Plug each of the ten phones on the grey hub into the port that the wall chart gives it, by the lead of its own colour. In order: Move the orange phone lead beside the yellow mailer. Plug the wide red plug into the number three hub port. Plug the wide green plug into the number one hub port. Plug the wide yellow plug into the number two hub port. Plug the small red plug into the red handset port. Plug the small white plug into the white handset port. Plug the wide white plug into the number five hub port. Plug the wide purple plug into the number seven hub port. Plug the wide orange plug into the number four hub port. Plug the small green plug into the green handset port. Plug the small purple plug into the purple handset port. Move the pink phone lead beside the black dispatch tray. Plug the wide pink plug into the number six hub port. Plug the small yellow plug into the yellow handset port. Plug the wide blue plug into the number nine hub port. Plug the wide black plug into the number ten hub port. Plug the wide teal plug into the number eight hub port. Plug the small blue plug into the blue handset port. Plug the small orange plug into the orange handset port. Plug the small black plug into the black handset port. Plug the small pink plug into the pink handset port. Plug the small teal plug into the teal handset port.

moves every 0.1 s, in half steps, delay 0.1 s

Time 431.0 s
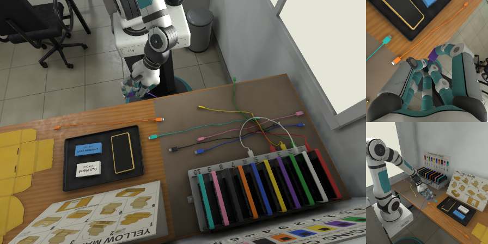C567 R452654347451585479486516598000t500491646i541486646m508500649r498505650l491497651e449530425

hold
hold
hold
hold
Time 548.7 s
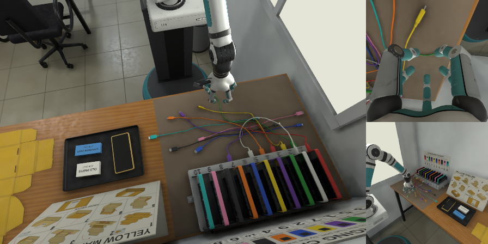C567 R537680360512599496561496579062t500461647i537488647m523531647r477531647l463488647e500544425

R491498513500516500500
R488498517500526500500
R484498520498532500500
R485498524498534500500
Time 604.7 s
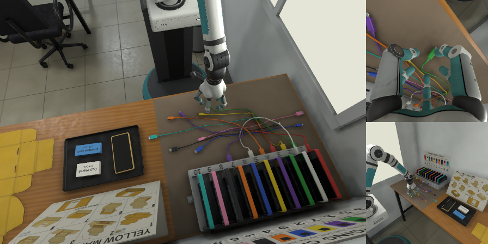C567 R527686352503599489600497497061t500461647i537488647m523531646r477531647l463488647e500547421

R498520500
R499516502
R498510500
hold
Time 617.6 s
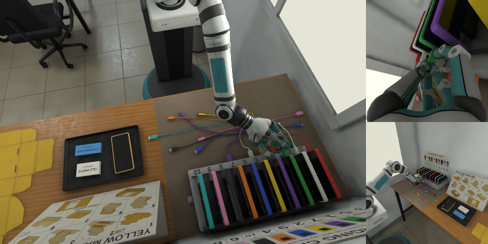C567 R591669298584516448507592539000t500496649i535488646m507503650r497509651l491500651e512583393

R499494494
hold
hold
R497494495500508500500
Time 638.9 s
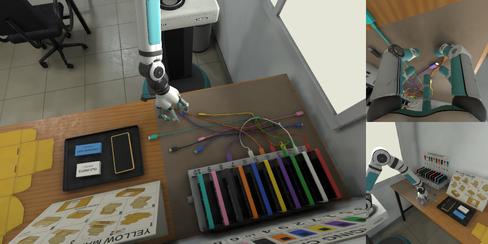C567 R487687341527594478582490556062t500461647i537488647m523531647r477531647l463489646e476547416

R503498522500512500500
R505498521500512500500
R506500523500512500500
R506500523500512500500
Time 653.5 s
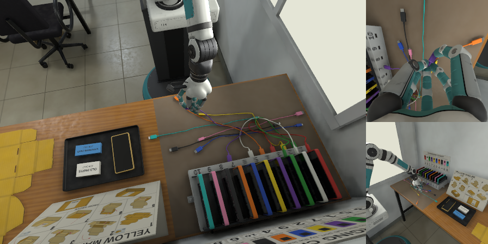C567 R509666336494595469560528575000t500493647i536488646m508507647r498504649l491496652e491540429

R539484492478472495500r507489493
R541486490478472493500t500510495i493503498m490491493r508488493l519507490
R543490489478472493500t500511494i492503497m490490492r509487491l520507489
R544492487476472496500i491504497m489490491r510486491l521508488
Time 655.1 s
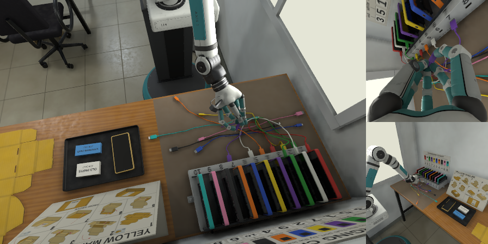C567 R555664319557549434505578563000t500494647i536488646m508507647r498504650l491497652e499550416

R546508476476476485500
R545508474476476485500
R543508475473478484500
R541508473473480484500
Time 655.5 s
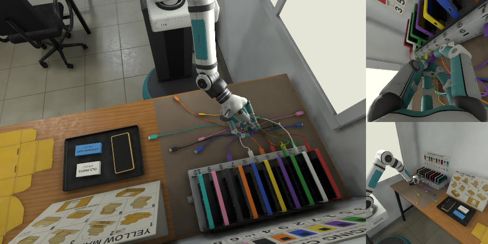C567 R566665313573530438504588548000t500494647i536488646m508507647r498504650l491497652e502561404

R538508472473480484500
R534510471471482484500
R532512470471484484500
R527512469476488487500
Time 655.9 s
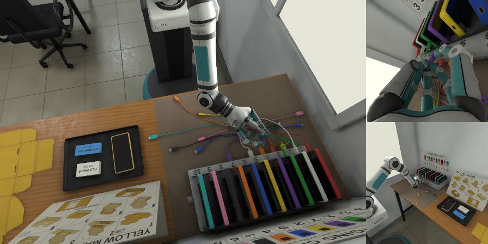C567 R574667306583509445509595529000t500494647i536488646m508507647r498504650l491497652e505576394

R521510470484492492500
R517506475t500509495i493503498m490491493r508487492l519506490
R512504483i494503498m491492493r507489493l518506491
R504500491t500508496i495503499m491492494l517506492
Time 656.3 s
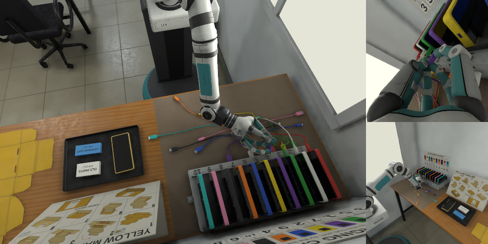C567 R579669300585502448511597523000t500494647i536487646m508507647r498504649l491497651e506585390

R500498498
hold
Rt500509495
Ri494502498
hold
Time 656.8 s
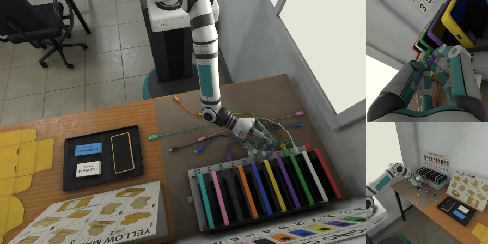C567 R579669300585502448511597523000t500494648i536488646m508507647r498504649l490497652e506585390

hold
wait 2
R496496501
hold
hold
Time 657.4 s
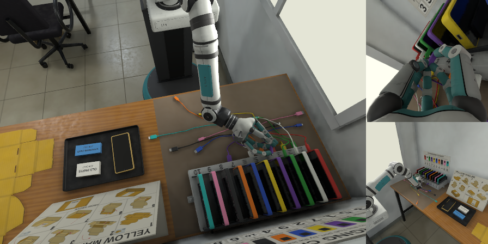C567 R579669300585502448511597523000t500494648i536487646m508507647r498504649l490497652e506585390

hold
R501496498500502502500
R504496493503506505500
R504496491504506507500
R504498491502506508500
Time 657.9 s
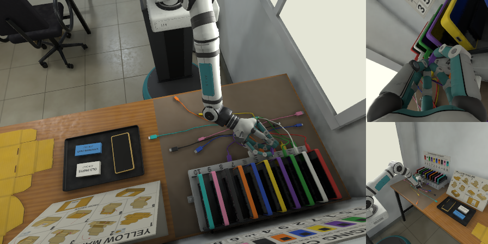C567 R580669298583506445509597524000t500494648i536487646m508507647r498504649l490497652e507584391

R502498491
R501498494
R499498496
R497498497
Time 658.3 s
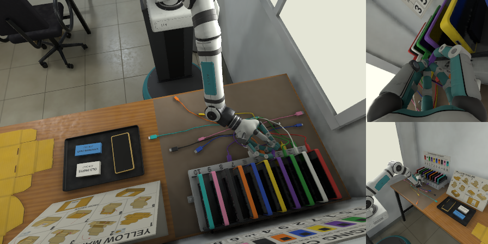C567 R580669297582508444507597525000t500494648i536487646m508507647r498504649l490497652e508584391

R499496494
R499496494
Rt500510495i494503498m490491493r508488493l519506491
Rt500510494i492503497m490490492r509487492l520507489
Rt500511494i491504497m489489491r510486491l522507489
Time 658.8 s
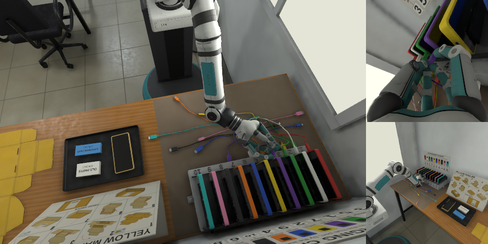C567 R581669296582508444507597525000t500494647i535488646m508507647r498504649l490497652e508584391

hold
hold
R498496500
R497496505
R495496505
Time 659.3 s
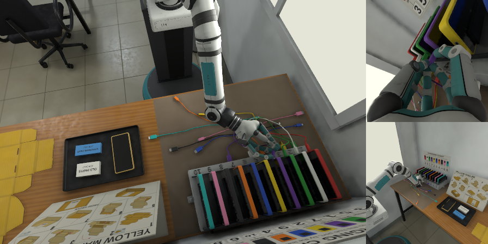C567 R580669296582508444507597525000t500495647i535488646m508507647r498504649l490497652e508584391

R494498501t500509495i493503498m490490493r508488492l520507490
R496498499t500508495i495502498m491492493r507489493l518506491
R497498497m491492494
R497496495t500510495i493503498m490491493r508488493l519506491
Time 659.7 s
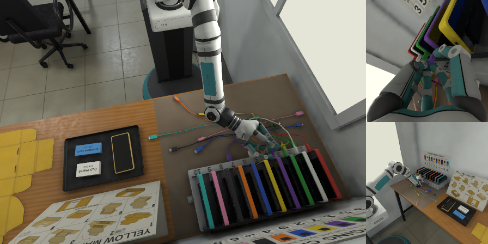C567 R580669296582508444507597525000t500494648i535487646m508507648r498504649l490497652e507584391

R497496495t500511494i492504497m489490492r509486491l520507489
Ri491504497m489489491r510485490l522507488
hold
Rr510486491
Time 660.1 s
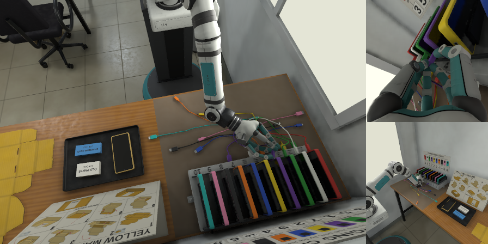C567 R580669296582508444507597525000t500494647i535488646m507507647r498503649l490496652e507584391

hold
hold
R497496497500508500500
R495494497500514500500
R493494498500518500500
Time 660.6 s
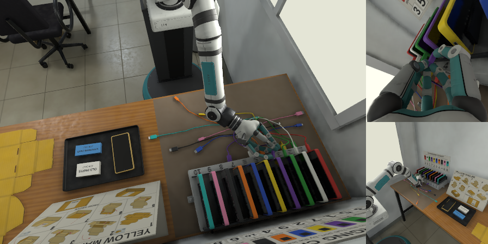C567 R580669296580508440508597525000t500494648i534487646m507507647r497504650l490497652e508583392

R491494498500518498500
R493492498500518498500t500511493
R491492496500518500500
R491492496500518500500
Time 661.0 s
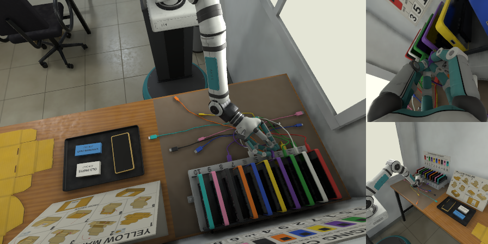C567 R579669296572509431511596524000t500494647i527491643m507507647r497504650l490496652e511581394

R493492496500518500500t500511494
R493492496498518500500
R492492494498518499500
R492494494500512498500t500504500i504499504m496497501r502496498l509503496
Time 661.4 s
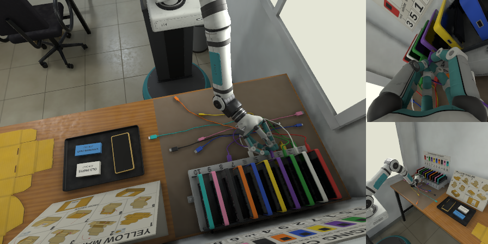C567 R578669296564509424513597522000t500494647i526491643m507507647r497504650l490497652e513579396

R494494493t500506500i503499504m494495502r503496498l510504496
Ri501500503
Rt500503498i497501501m496497497r504494497
R496494493498502500500t500502497i495502500m497497495
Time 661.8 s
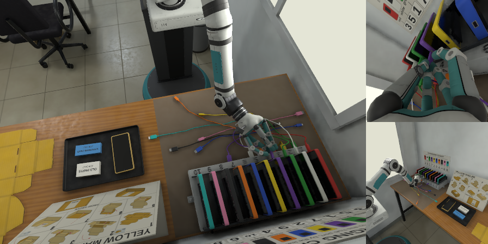C567 R578669296562509422515596522000t500496649i529490647m507508651r496507651l490498652e514579396

Ri495502500l508501497
Ri495502500r502496498
Ri495502500
R499496494i495502500
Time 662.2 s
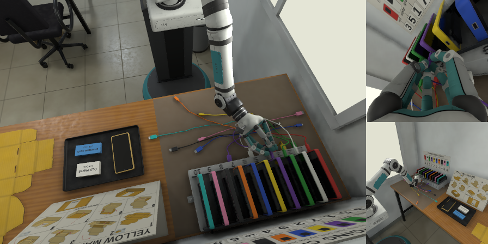C567 R578669296562508422514597521000t500495648i523493647m508509649r496506650l490497652e514579396

R498496492i495502500
R500496490i495502500
R499496488i495501500
R500496490i498500499m496496497r503495498l509502496
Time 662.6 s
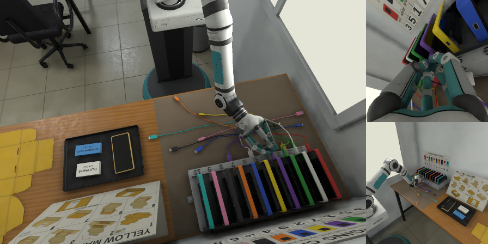C567 R578669295562508422514597521000t500495648i519494647m508509649r496506650l490497652e514579396

R500496490t500508496i492502496m492490494r507489494l516505493
Rt500512493i486504492m488485489r512483490l524507488
Rt500516490i482506489m485481485r515479485l529509483
hold
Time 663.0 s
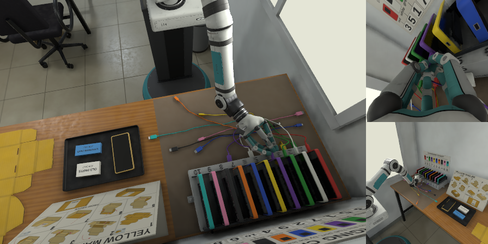C567 R578669295561508422514597522000t500496647i518494647m507508648r497505650l490497652e515580396

hold
hold
hold
R499494488
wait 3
R500496490t500510493i486504491m488485488r512482488l524507487
R501496494t500490500i499500496m499500495r500499496l504501495
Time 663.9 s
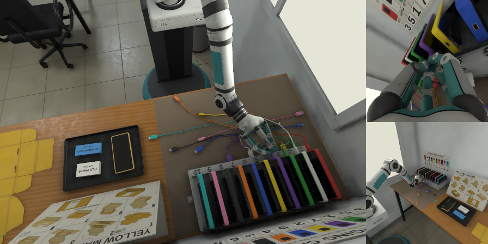C567 R578669295561509422514597522000t500496647i518495646m507508648r497506650l491497652e514580396

Rt500473501i514495500m512518499r485519499l481493498
R499494496t500470501i519494501m515523500r480527499l474491497
R494494501t500470501i521494502m514522501r479528498l472491497
R495496512t500483499i511497501r481524494l482495497
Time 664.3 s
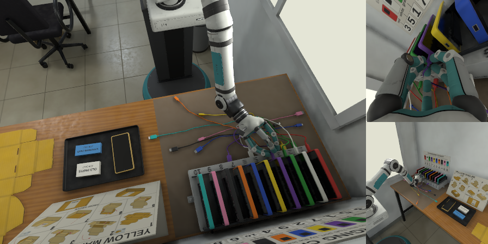C567 R578668294561508421515597521036t500471648i530490646m515521646r486520648l475492649e514579396

R491498513t500493499m508510500r486517493
R489500513t500498500m507508501r490513495l498500499
R483500515m505507500
R475498516i499500500m504505501r497504501
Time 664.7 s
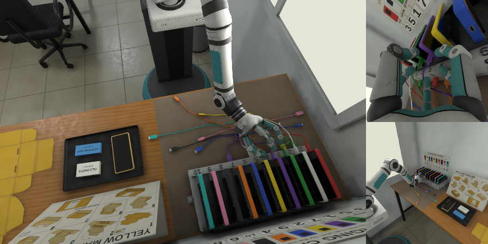C567 R576668296561508421514597521068t500461646i537488647m523532646r472538641l463488647e514578397

R466496519m501501501r499501503
R460496520m498498500r502498504
R454492524m497496500r505493504
R451484527r507491503
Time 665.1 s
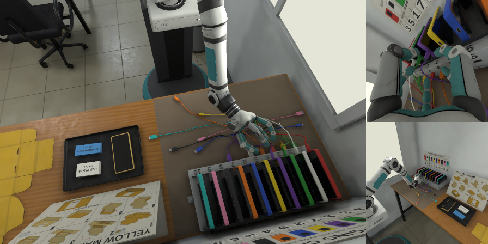C567 R570668300561508421514597521072t500461646i537488647m525534647r470541644l463488647e511575397

R451474528
R455468526
R471478515
R489492507r501499500
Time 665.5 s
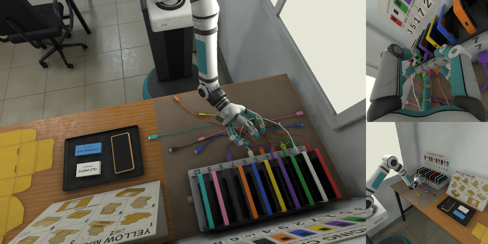C567 R559663306561508421515597521063t500461646i537488646m523531647r477532647l463488647e505567400

R498498500
hold
R497494503502502500500
R490484509510504506500
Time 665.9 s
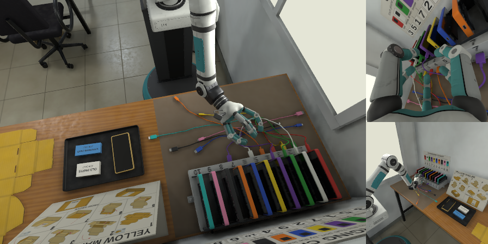C567 R559663306561508421514597521062t500461646i537488646m523531647r477532647l463488647e504567400

R483470515520510514500
R468458520530516519500
R455456526541522523500
R441466527549526523500
